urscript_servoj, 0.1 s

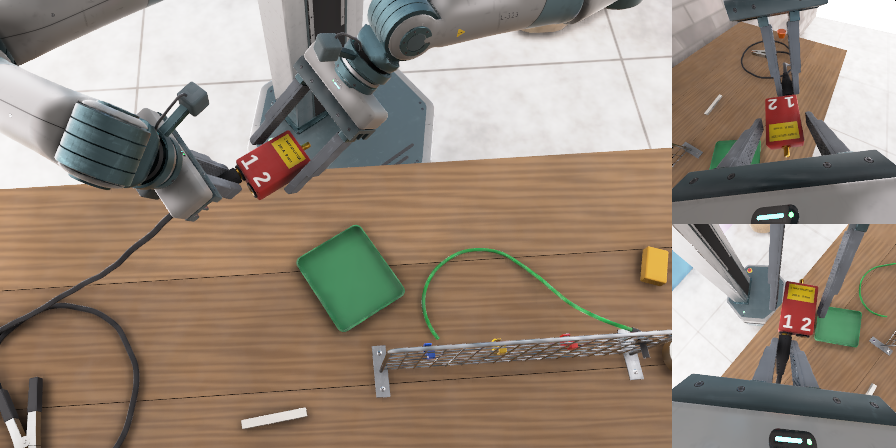R joints 51 96 -32 113 126 -102 -60, 355 -489 214, -10 39 -91, 99 -4 -12, 23. L joints 95 -14 -82 94 86 -50 22, 374 -411 213, -12 -72 -69, -99 4 12, 79. Torso joints 599. Camera 742 -584 922, -31 23 -92, 61 79 -1
servoj([0.8948, 1.6836, -0.5630, 1.9702, 2.1934, -1.7799, -1.0528]) # right
rq_move(210) # right
servoj([1.6539, -0.2416, -1.4345, 1.6460, 1.4982, -0.8758, 0.3880]) # left
rq_move(98) # left
set_torso([0.599])

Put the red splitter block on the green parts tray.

servoj([0.8959, 1.6843, -0.5626, 1.9676, 2.1970, -1.7802, -1.0564]) # right
rq_move(229) # right
rq_move(177) # left
